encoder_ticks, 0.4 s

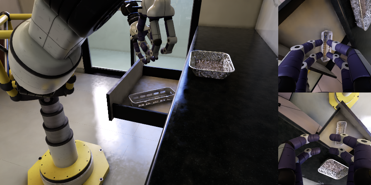R joints -21 129 57 114 -47 96 144, 492 -372 375, 0 0 -100, 0 100 0, 34, tips 29 -30 211, 29 29 211, -29 30 211, -29 -30 211. L joints 133 28 -116 115 -63 38 -9, 628 -43 215, 20 -55 -81, 4 -83 56, 14, tips 29 20 235, 29 -20 234, -29 -19 234, -29 20 235. Torso joints 345. Camera 151 -1077 643, 31 80 -51, 93 -36 0
1811,3517,2697,3344,1514,3139,3681,34,29,-30,211,29,29,211,-29,30,211,-29,-30,211,3557,2371,728,3352,1333,2476,1949,14,29,20,235,29,-20,234,-29,-19,234,-29,20,235,345

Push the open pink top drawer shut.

1810,3521,2697,3343,1513,3141,3681,34,29,-30,211,29,30,211,-29,30,211,-29,-30,211,3528,2566,718,3475,1335,2406,1884,14,29,19,234,29,-20,234,-29,-19,234,-29,20,235,346
